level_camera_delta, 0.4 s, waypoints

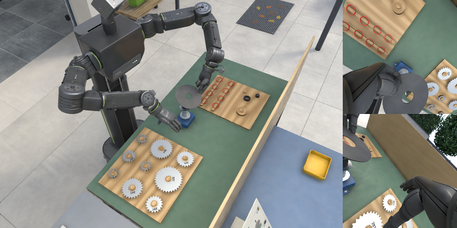R -56 1046 773, 0 100 0, 96 0 -28, 81, tips 13 -10 103, 18 89 104, 3 90 105, -11 90 102, -24 88 86. L 88 1039 977, -66 38 -65, -20 -92 -33, 0, tips 19 -56 91, 18 -63 106, 3 -60 104, -8 -27 57, -17 -29 51. Base. Camera 1259, -3 78 63, 100 4 0

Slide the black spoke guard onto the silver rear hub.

R500500500t500500500r500500500 L483529498500500501501t499495496i500508499m500506498r500500500l500500500
